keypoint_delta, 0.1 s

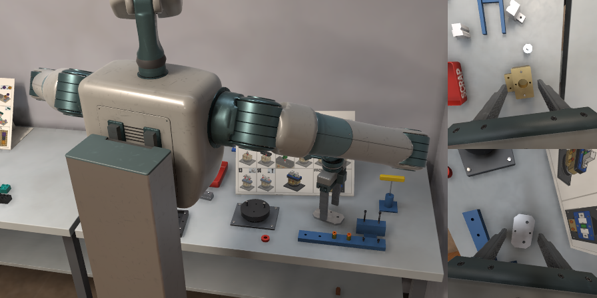R 303 1132 1449, 0 100 0, 55 0 83, 82. L -348 1096 1780, 0 100 0, -99 0 13, 80. Base. Camera 2019, -2 52 85, 100 4 0

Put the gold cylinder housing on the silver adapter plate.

R499519502499499499499499499 B500500500
